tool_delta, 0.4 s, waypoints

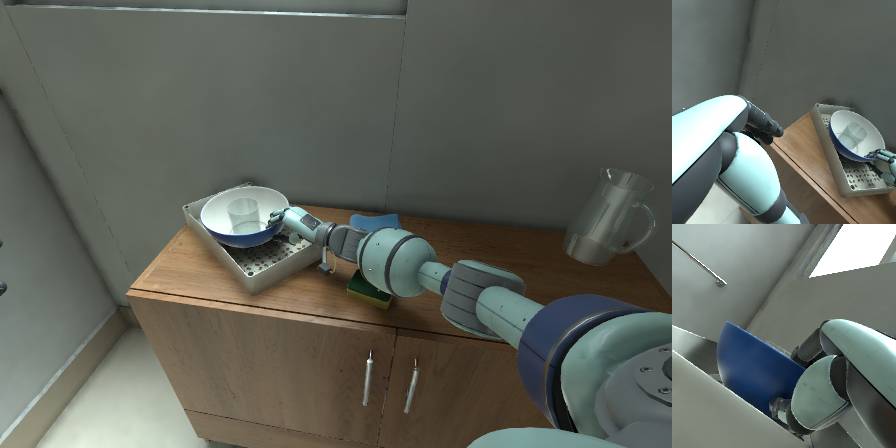R -146 534 678, -66 65 38, -55 -76 34, 3, tips 16 39 122, 20 58 124, 4 55 123, -13 58 122. L -368 261 275, 62 65 44, 69 -17 -70, 96, tips 15 12 123, 21 -106 124, 4 -106 125, -13 -107 122. Camera 591, 0 59 80, 100 -1 0

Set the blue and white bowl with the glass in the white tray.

R500499500499500500508t500496500i500504500m500504500r500505500 L500500500
